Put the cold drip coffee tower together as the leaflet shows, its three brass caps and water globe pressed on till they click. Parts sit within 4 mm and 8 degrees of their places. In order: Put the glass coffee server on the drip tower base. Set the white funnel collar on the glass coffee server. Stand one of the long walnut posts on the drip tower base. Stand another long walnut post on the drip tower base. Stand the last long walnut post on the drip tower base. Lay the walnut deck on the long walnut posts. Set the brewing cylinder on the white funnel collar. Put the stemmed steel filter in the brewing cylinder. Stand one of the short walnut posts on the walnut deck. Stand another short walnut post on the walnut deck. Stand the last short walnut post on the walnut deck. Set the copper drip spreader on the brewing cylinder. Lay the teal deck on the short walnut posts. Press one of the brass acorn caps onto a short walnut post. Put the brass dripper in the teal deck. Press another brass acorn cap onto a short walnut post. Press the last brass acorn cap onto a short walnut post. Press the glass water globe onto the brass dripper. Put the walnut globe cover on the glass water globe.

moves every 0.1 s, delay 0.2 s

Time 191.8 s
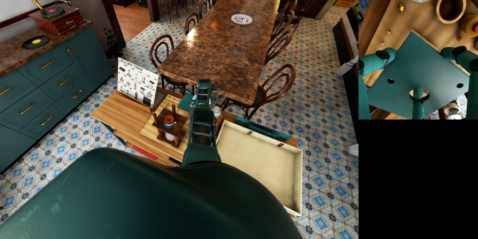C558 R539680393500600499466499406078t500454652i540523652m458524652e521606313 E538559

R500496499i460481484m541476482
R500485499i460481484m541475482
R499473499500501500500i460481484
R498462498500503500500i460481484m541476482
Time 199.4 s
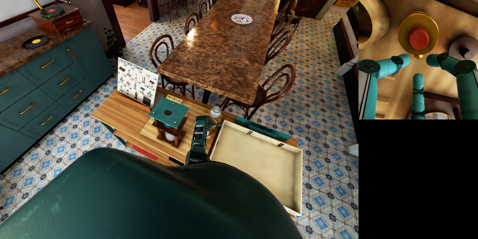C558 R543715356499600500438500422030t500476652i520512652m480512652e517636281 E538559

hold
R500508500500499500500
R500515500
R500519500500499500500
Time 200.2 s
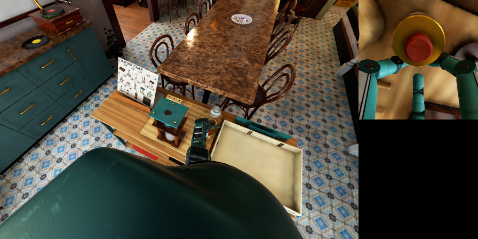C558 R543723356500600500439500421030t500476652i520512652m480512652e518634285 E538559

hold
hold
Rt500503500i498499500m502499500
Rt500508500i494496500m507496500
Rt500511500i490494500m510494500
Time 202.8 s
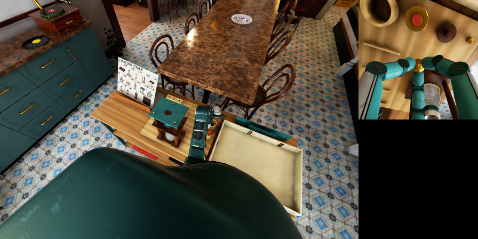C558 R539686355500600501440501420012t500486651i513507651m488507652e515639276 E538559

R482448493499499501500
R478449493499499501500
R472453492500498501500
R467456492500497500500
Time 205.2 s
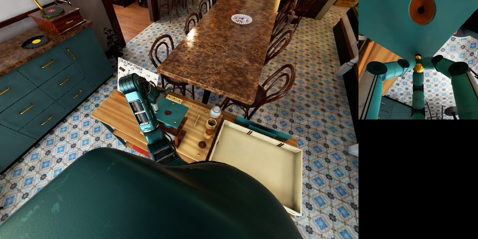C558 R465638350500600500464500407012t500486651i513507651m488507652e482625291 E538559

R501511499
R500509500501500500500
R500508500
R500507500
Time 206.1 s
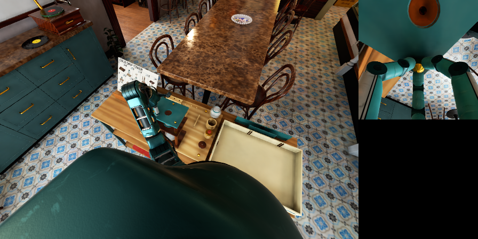C558 R465644350500600503464503407012t500486651i513507651m488507651e483629288 E538559

R500508500t500527483i468481474m534480471
R500510500
R500512500
R500512500
R500511500t500527482i467481473m533481472
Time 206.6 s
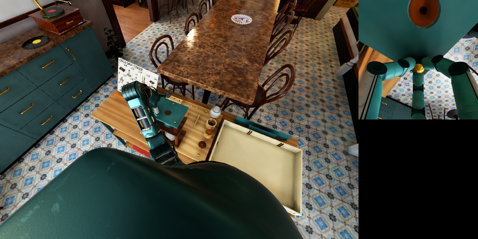C558 R465644351500600504464503407011t500486651i513507651m488507651e483629288 E538559

R500508500
R500504500
R500501501
R500498501
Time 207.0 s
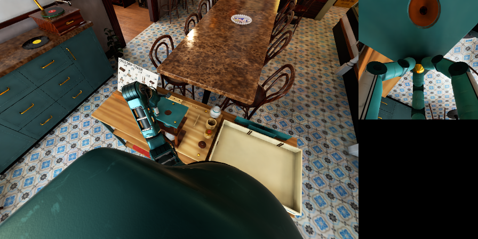C558 R465644351499600504464504407011t500486651i512507651m488507651e483629288 E538559

R500496500
R500495500
hold
hold
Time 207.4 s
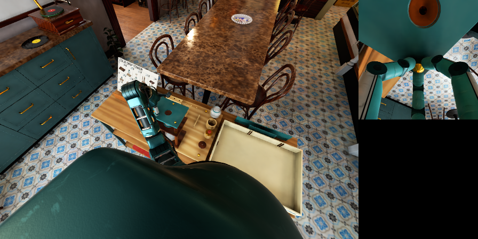C558 R465643350500600503464502407011t500486651i512507651m488507651e483629288 E538559

hold
R500501500
R500502499t500521487i474485481m527485480
R500502499t500508497i490494495m510494495
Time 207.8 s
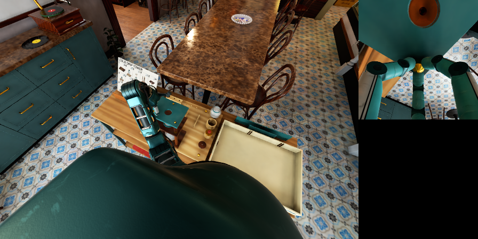C558 R465643350500600503464502407011t500486651i513507651m488507651e483628288 E538559

Rt500499500i500500501m499500500
Rt500499500i501500500
Rt500499499i501501499m499501499
Rt500499499i501501499m499501499
Rt500495500i505503500m495503500
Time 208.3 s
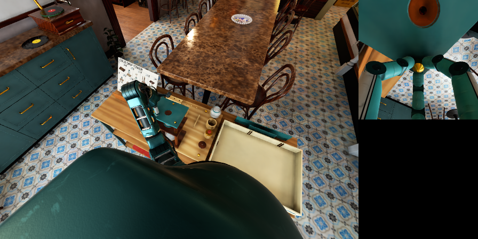C558 R465644350500600503464503407016t500484652i514508652m486508652e483629288 E538559

Rt500492501i507504501m493504501
hold
hold
hold
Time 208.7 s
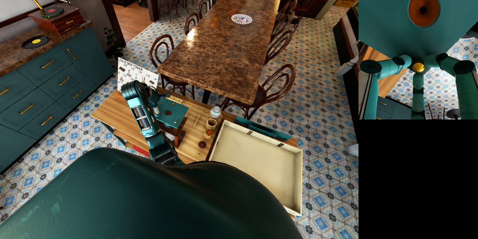C558 R465644350500600503464503407029t500477652i520511652m480511652e483629288 E538559

Rt500499500
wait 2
R501488500
R504477499t500498500i502501500m498501500
R518477498500503500500
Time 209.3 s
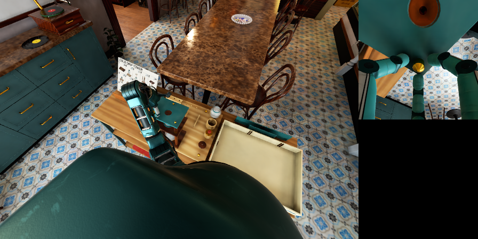C558 R465643350500600503464502407034t500475652i522513652m478512652e483629288 E538559

R535485495500506500500
R549492494500508500500
R555497494500509500500
R557502494500509499500
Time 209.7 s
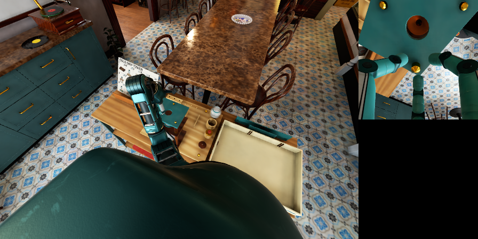C558 R475635349500600503459503409037t500473652i524514652m477513652e485627291 E538559

R556505495500509499500
R556509496500509499500
R555511498500509499500
R554514498500509499500
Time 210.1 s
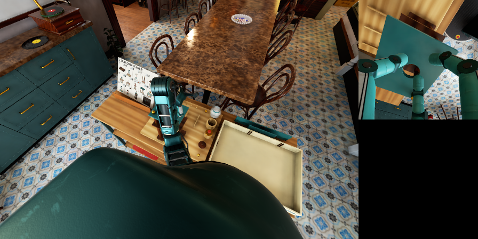C558 R498636347500600504448503415038t500473652i524514652m477514652e496630290 E538559

R553517499501508499500
R552522500501507499500
R550526502501507499500
R547531504500506499500
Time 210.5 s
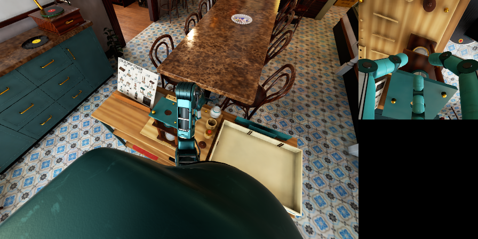C558 R521642346501600504438504422038t500473652i524514652m477514652e507634286 E538559

R543535505500504499500
R539539507501503499500
R535543508
R529547509501500498500
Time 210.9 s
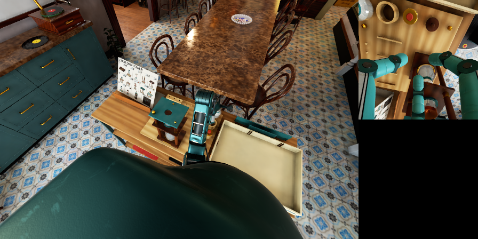C558 R540656348502600504432504427038t500473652i524514652m477514652e515637281 E538559

R523550510501499498500
R516553510501498499500
R511554509501497499500
R506552507501497499500
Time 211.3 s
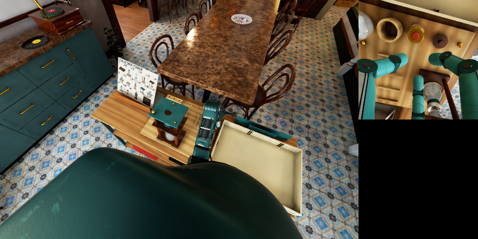C558 R552676352503600504432505427038t500473652i524514652m477514652e518638277 E538559

R503547506502497499500
R501537504502497499500
R500526502
R499514501
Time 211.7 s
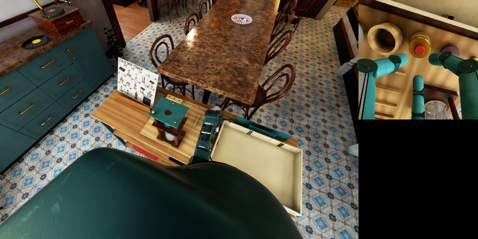C558 R555696354504600505435506424038t500473652i524514652m477514652e519638276 E538559

hold
hold
hold
R499507500
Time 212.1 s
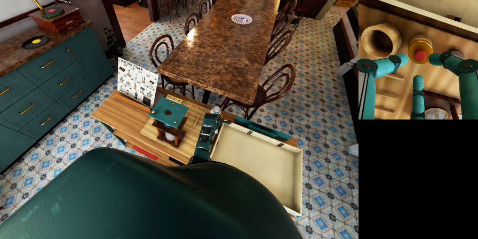C558 R555701355504600506436507424038t500473652i524514652m477514652e520638276 E538559

R499515499
R500519499
R500518500
R500516500
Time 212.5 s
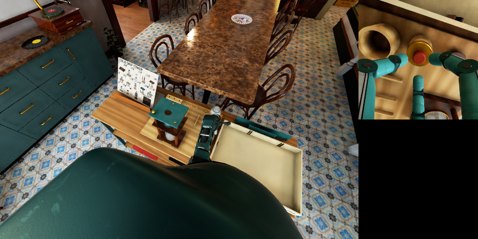C558 R554705354504600505436507424038t500473652i524514652m477514652e519638276 E538559

R499513500
R500507500
hold
hold
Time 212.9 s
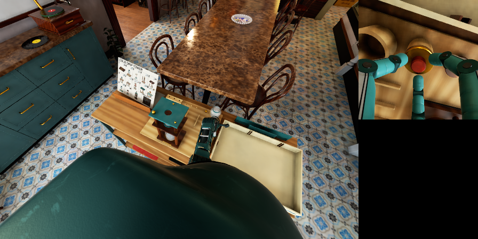C558 R554712354504600505436507423038t500473652i524514652m477514652e520638277 E538559

Rt500503500i498499500m502499500
Rt500508500i493496500m507496500
Rt500512500i490494500m510494500
Rt500508500i493496500m507496500
Rt500505497i493496496m507496496
